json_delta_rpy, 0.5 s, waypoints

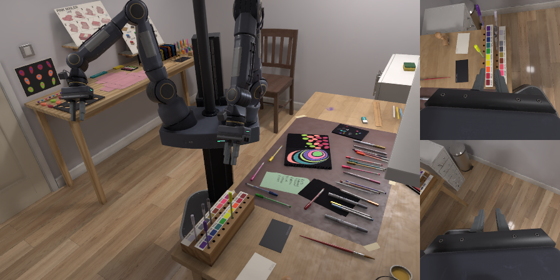R 313 -481 347, 60 2 -80, 3 -100 0, 24. L 463 112 224, 55 -17 -82, -54 -82 -19, 20. Base. Camera 1304 171 820, -85 -12 -51, -8 99 -10

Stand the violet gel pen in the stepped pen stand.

{"right": {"position": {"x": -0.2, "y": -0.1, "z": 0.1}}, "left": {"position": {"x": -45.9, "y": 149.2, "z": -21.8}, "rotation": {"roll": 23.8, "pitch": 13.0, "yaw": -18.9}}, "base": {"forward": -0.1, "left": 0.0, "turn_left": 0.0}}
